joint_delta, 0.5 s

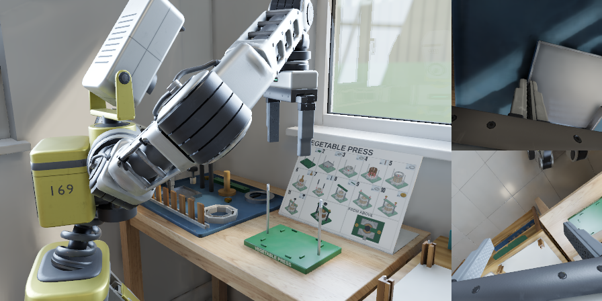R joints 148 61 -108 103 -55 116 -134, 330 -301 404, 0 0 -100, 0 100 0, 110. L joints 81 98 -106 74 -82 66 -2, 256 654 21, 0 0 -100, 41 -91 0, 4. Torso joints 341. Base. Camera 42 -881 535, 28 93 -22, 96 -29 -2

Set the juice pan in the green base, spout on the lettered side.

R500501500500500500500500 L511520546533471552512496 B500500500
